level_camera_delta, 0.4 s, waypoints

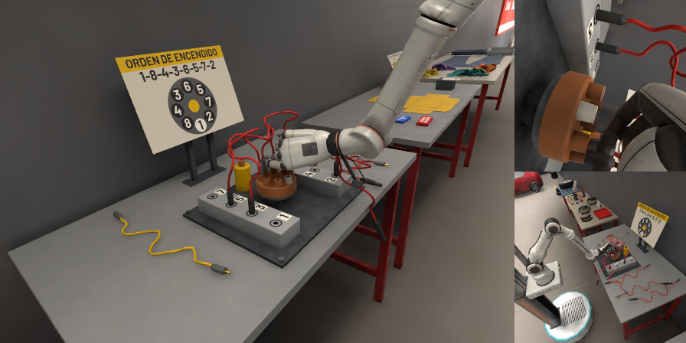R 53 384 883, -32 42 85, -94 -6 -33, 0, tips 22 51 153, 26 81 156, 9 64 89, -14 61 79, -31 60 72. Base. Camera 1328, -3 43 90, 100 7 0

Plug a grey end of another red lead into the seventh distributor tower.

R506523499499500498501t507528484i506473482m500500500r500501500l501500501 B500500500
